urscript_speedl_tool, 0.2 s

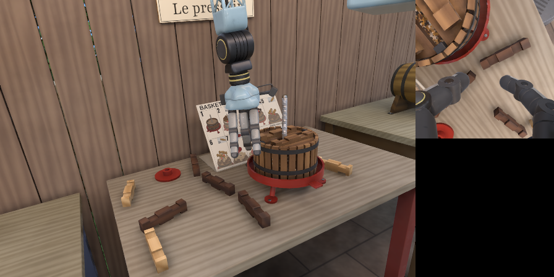R 99 298 775, 10 100 -1, -19 1 -98, 43, tips 0 -34 176, 30 124 157, 0 32 178, -30 122 159. Camera 525, -3 34 94, 100 9 0

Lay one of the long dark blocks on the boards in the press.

speedl(in_tool([-0.153, -0.015, 0.077, 0.01, -0.62, 0.76]), a=5)
rq_move(182)
set_thumb([0.000, 0.000, 0.000])
set_index([0.000, 0.000, 0.000])
set_middle([0.000, 0.000, 0.000])
set_ring([0.000, 0.000, 0.000])
